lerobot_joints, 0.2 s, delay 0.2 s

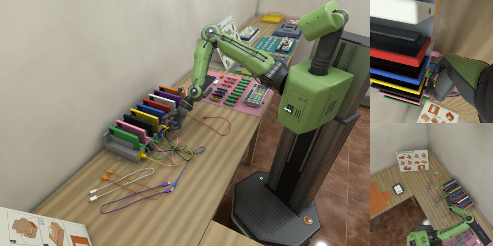R joints -37 117 122 -28 -62, 548 -359 88, 100 5 -3, -3 6 -100, 2, tips 19 33 107, 19 55 109, 7 45 62, -10 43 55. Torso joints 549. Base. Camera 895 421 789, -40 -66 -63, -84 54 -2
{"j1.pos": -36.5, "j2.pos": 116.7, "j3.pos": 122.4, "j4.pos": -27.5, "j5.pos": -61.9, "grip.pos": 2, "thumb_x.pos": 18.9, "thumb_y.pos": 33.3, "thumb_z.pos": 107.3, "index_x.pos": 18.5, "index_y.pos": 55.4, "index_z.pos": 109.1, "middle_x.pos": 6.7, "middle_y.pos": 45.3, "middle_z.pos": 62.1, "ring_x.pos": -10.1, "ring_y.pos": 43.1, "ring_z.pos": 55.2, "t1.pos": 549.0, "forward.pos": 0.0, "left.pos": 0.0, "turn_left.pos": 0.0}

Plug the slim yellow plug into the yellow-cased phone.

{"j1.pos": -37.5, "j2.pos": 120.2, "j3.pos": 120.7, "j4.pos": -25.0, "j5.pos": -59.4, "grip.pos": 1, "thumb_x.pos": 18.9, "thumb_y.pos": 41.8, "thumb_z.pos": 102.3, "index_x.pos": 20.6, "index_y.pos": 46.8, "index_z.pos": 103.6, "middle_x.pos": 6.6, "middle_y.pos": 45.3, "middle_z.pos": 62.0, "ring_x.pos": -10.1, "ring_y.pos": 43.1, "ring_z.pos": 55.6, "t1.pos": 549.1, "forward.pos": 0.0, "left.pos": 0.0, "turn_left.pos": 0.0}
